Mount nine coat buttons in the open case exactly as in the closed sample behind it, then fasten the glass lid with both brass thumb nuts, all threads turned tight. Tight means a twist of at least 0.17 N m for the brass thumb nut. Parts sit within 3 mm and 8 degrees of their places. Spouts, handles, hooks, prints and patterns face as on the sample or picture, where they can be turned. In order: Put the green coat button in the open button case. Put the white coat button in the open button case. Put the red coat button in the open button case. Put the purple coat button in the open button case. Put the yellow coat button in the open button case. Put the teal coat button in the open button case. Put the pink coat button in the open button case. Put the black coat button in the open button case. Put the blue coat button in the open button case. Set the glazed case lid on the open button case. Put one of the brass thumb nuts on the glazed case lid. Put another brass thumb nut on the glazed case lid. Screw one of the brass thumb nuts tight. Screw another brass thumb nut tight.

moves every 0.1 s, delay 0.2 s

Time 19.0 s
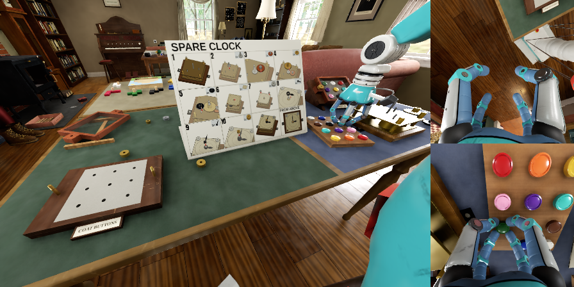C537 R616556369500600500426500568021t500483624i518500623m500517623r484500624e623452317 L391481241500600500580500560061t500537623i537500623m500463623r463500623e377444173 E463537

R492460493501498500500t500518490i475500486m500476486r523500486
R483462483500498500500
R471477472
R463490466500499501500
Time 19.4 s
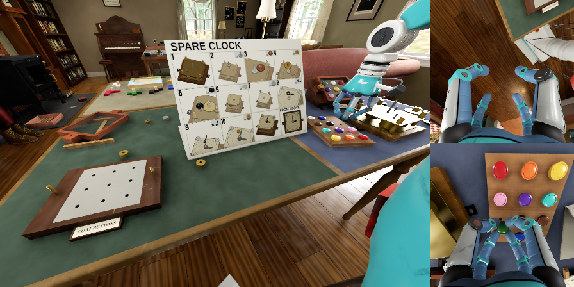C537 R614545366500600501425500566018t500485623i516500623m500516622r485500622e624442311 L391481241500600500580500560061t500537623i537500623m500463623r463500623e377444172 E463537

R459496464500498501500
R456498466
R454499471500499500500
R451499476500498500500
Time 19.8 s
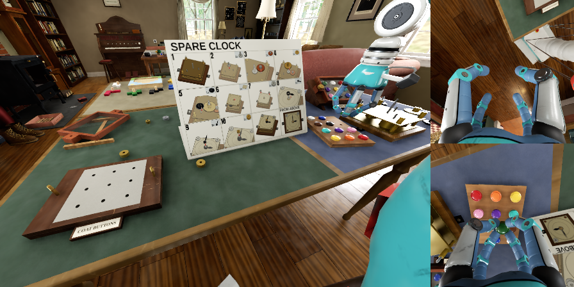C537 R597541352500600500424500564017t500485623i516500623m500515622r485500622e624437307 L391481241500600500580500560061t500537623i537500623m500463623r463500623e377444172 E463537

R449498481
R448499484499499501500
R448499484499499501500
R448499484500498500500
